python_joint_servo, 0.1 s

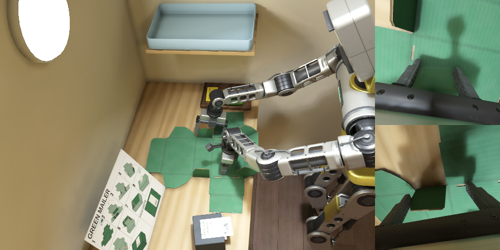R joints 46 8 -30 51 28 -77 104, 593 -155 38, 21 10 -97, -98 -4 -21, 110. L joints 70 4 -106 60 67 -60 67, 515 8 17, 21 0 -98, 1 -100 0, 66. Torso joints 456. Base. Camera 374 1007 1421, 18 -65 -74, -98 -15 -11
right.servo_j([0.796, 0.137, -0.522, 0.892, 0.486, -1.351, 1.820])
right.gripper.move(0.110)
left.servo_j([1.218, 0.077, -1.846, 1.053, 1.177, -1.050, 1.177])
left.gripper.move(0.066)
torso.move(0.456)
base.move(0.000, 0.000, 0.000)

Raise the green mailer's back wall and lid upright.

right.servo_j([0.797, 0.145, -0.518, 0.926, 0.501, -1.431, 1.827])
left.servo_j([1.195, 0.066, -1.853, 1.019, 1.180, -1.032, 1.161])
torso.move(0.455)
